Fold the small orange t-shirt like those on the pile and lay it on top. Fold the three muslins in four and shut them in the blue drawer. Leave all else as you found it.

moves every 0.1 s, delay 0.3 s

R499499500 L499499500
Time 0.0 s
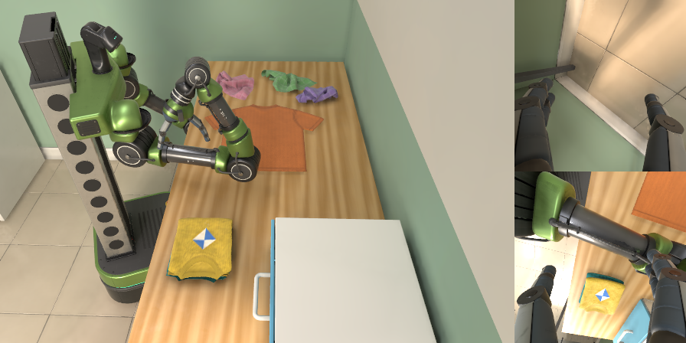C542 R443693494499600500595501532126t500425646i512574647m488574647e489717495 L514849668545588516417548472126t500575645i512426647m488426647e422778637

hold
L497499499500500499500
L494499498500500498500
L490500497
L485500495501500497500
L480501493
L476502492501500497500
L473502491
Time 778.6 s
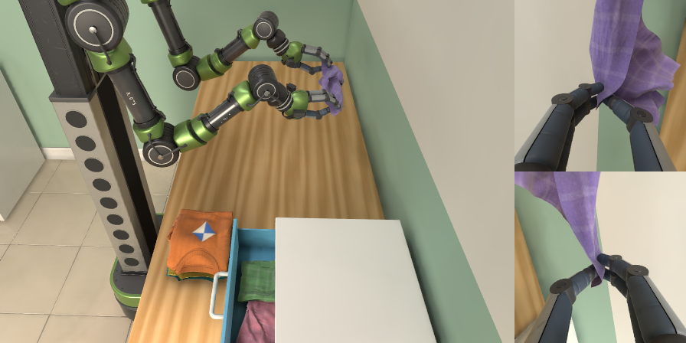C542 R557660490597517518518402494000t500497646i512504648m488504647e432678471 L559657548595520476481598504000t500506646i512497647m488496648e439677574

hold
hold
hold
hold
hold
hold
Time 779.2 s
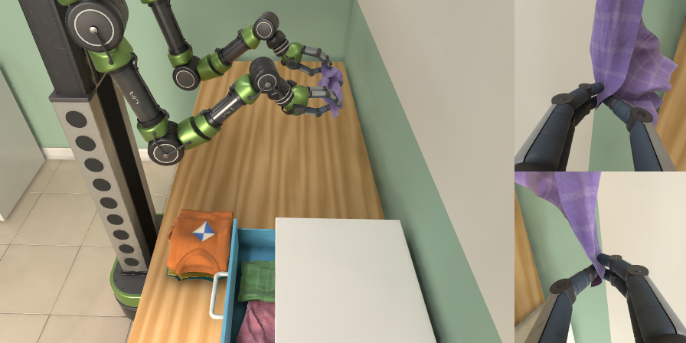C542 R556658490596520517521402498000t500497646i512504648m488504647e435677471 L559658548595521476479598499000t500506646i512497647m488496648e439677575

hold
hold
hold
hold
hold
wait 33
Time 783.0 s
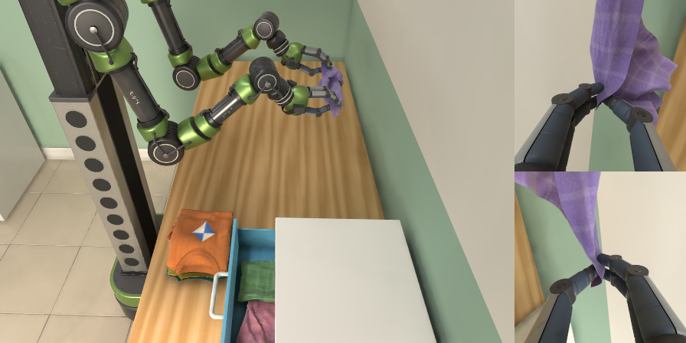C542 R557658490596520517521402498000t500497646i512504648m488504647e435677471 L559658548595521476479598500000t500506646i512497647m488496648e439677575

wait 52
Lt500479489i500516492m500518491
Lt500483492i500513494m500515493
L499500502t500486493i500510495m500513494
L499500504t500487495i500509496m500511495
L499500507t500489495i500508496m500510495
L499499508t500490496i500507497m500510496
L499499508t500491496i500507497m500509496
L499499508i500506497
Lt500492496m500509496
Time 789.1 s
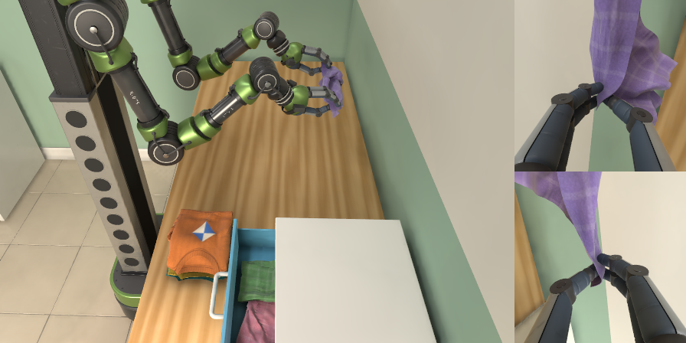C542 R557658490596520517521402498000t500497646i512504648m488504647e435677471 L559658549595521476479598499000t500507647i512496648m488495649e439677575

R499499499 Lt500492497
Li500506498m500508496
hold
hold
Lt500493497
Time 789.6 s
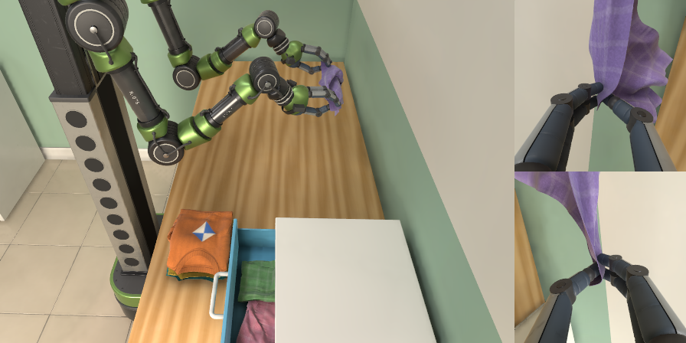C542 R557658490596520517521402498000t500497646i512504648m488504647e435677471 L559658551595521476479598499000t500507647i512496647m488494649e438677575

hold
Li500505498
Lm500508497
L498499501
L499499502m500506498
L499499504
L499499505
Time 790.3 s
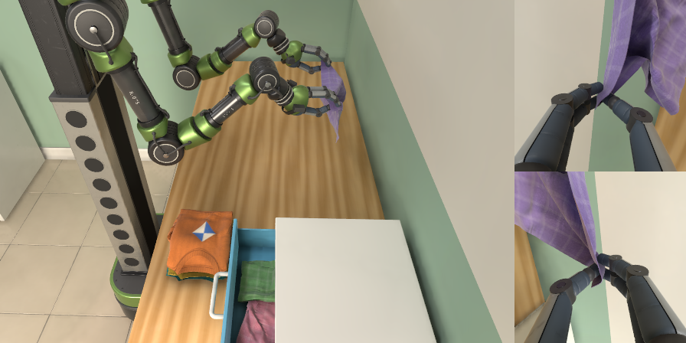C542 R557658490596520517521402498000t500497646i512504648m488504647e435677471 L559658552595521476479598499000t500507647i512496648m488496648e438677575

L499499505t500494498
L499499505
L499499504
hold
hold
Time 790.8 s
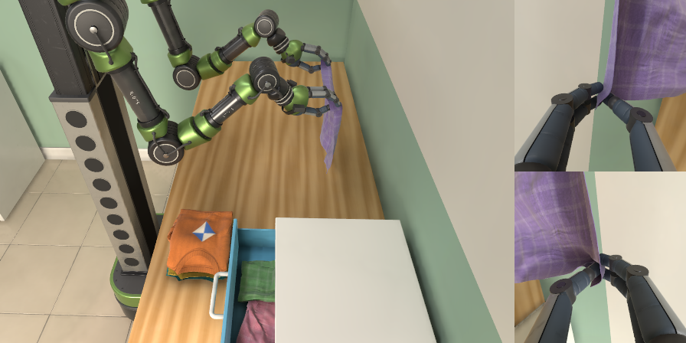C542 R557658490596520517521402498000t500497646i512504648m488504647e435677471 L559658553595521476479598500000t500507647i512496648m488496648e438677576

hold
hold
hold
hold
hold
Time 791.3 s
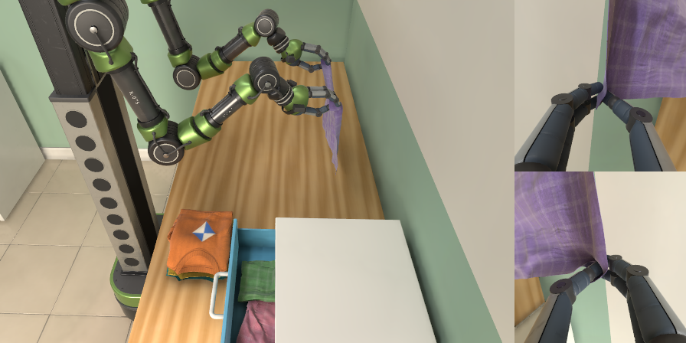C542 R557658490596520517521402498000t500497646i512504648m488504647e435677471 L559658554595521476479598499000t500507647i512496648m488496648e438677576

hold
hold
hold
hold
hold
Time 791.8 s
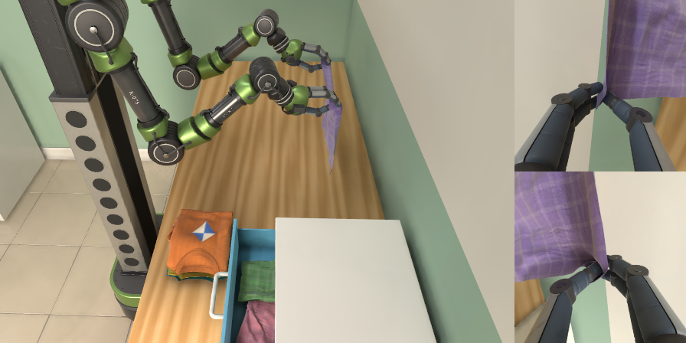C542 R557658490596520517521402498000t500497646i512504648m488504647e435677471 L559658554595521476479598499000t500507647i512496648m488496648e438677576

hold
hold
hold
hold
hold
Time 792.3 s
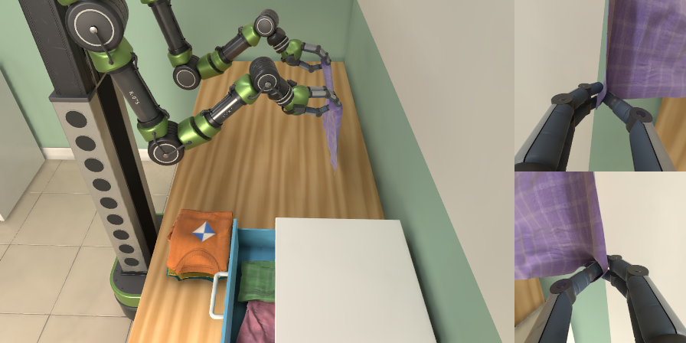C542 R557658490596520517521402498000t500497646i512504648m488504647e435677471 L559658554595521476479598499000t500507647i512496648m488496648e438677576

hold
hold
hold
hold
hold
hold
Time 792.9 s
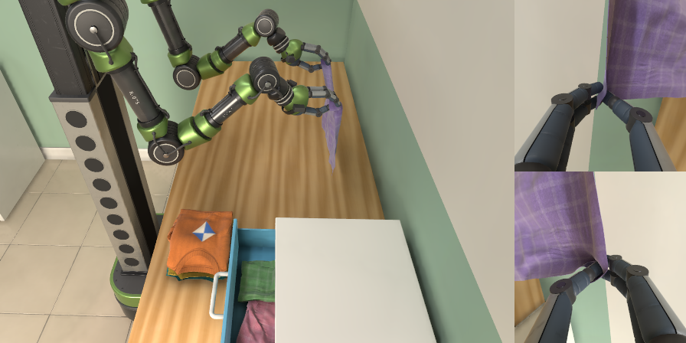C542 R557658490596520517521402498000t500497646i512504648m488504647e435677471 L559658554595521476479598499000t500507647i512496648m488496648e438677576

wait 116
R498499500 L498500501t500489495i500509496m500509496
R492502500 L492501501t500481490i500514493m500515492
R485505501 L485502501t500474484i500520489m500521488
R475508501499500499500 L475503501500500499500t500474484
R465510501499500497500 L466505501500500497500i500520489
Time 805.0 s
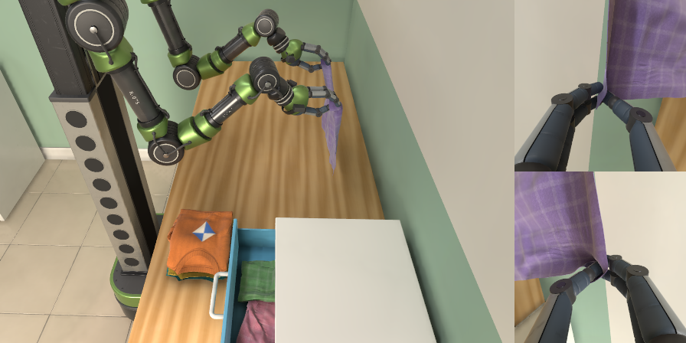C542 R557658490596520517521402498000t500497646i512504648m488504647e435677471 L559658554595521476479598499000t500507647i512496648m488496648e438677576

R457512501500500495500 L457508501500500495500
R450514501500500494500 L450510501500500493500
R444516501500500494500 L444512502500500493500
R440517501500500494500 L440512502500500494500
R438517502500500495500 L438513502500500495500
